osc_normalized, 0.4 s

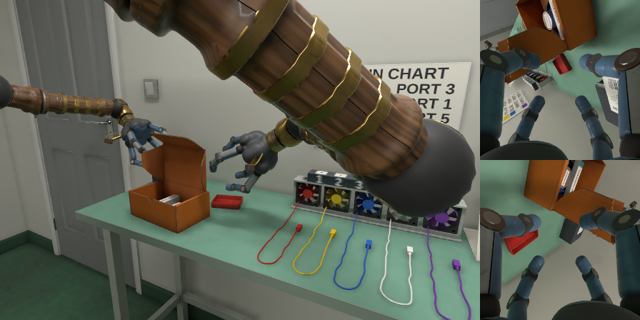R 692 -55 157, 5 82 -57, 50 48 72, 82, tips 0 -50 179, 51 0 179, 0 51 179, -52 0 179. L 733 277 159, -15 -81 -56, -37 58 -73, 81, tips 0 51 179, 51 0 179, 0 -51 179, -51 0 179. Base. Camera -36 -491 416, 85 46 -25, 47 -88 0

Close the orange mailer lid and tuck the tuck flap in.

[-0.093, 0.151, 0.002, 0.000, 0.000, 0.000, 0.16, 0.000, 0.000, 0.000, 0.000, 0.000, 0.000, 0.000, 0.000, 0.000, 0.000, 0.000, 0.000, -0.126, -0.120, 0.001, 0.000, 0.000, 0.000, 0.17, 0.000, 0.000, 0.000, 0.000, 0.000, 0.000, 0.000, 0.000, 0.000, 0.000, 0.000, 0.000, 0.000, 0.000, 0.000]
